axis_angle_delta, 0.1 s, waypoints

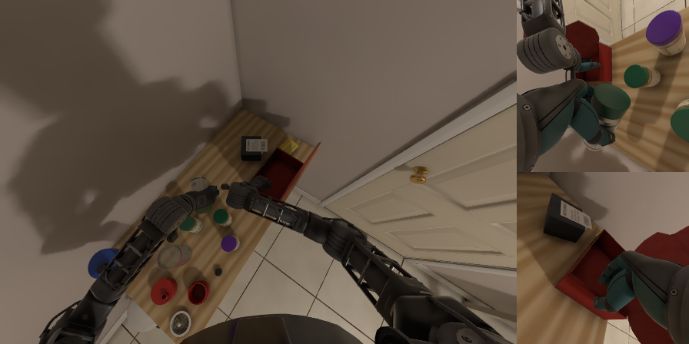R 436 -25 933, -11 -11 -99, 76 -65 -1, 31, tips 15 25 124, 21 70 125, 4 73 125, -12 72 122. L 396 204 1055, 47 39 -79, -19 92 34, 54, tips 15 -12 125, 21 -81 125, 4 -83 125, -13 -80 122. Base. Camera 217 -4 1701, 38 -3 -93, -7 -100 0

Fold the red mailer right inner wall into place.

right position: 0.0 0.0 0.0; rotation: 0.08 0.21 -0.97 0.1; gripper: 3.5; thumb: -0.1 -0.3 0.0; index: 0.0 0.2 0.0; middle: 0.0 0.0 0.1; ring: 0.0 0.0 0.0
left position: 0.0 0.0 0.0; rotation: -0.54 0.11 0.83 0.3; gripper: 4.0; thumb: 0.0 -2.3 -0.4; index: -0.1 1.2 -0.1; middle: 0.0 0.7 -0.1; ring: 0.0 0.3 0.0
base: 0.0 0.0 0.0
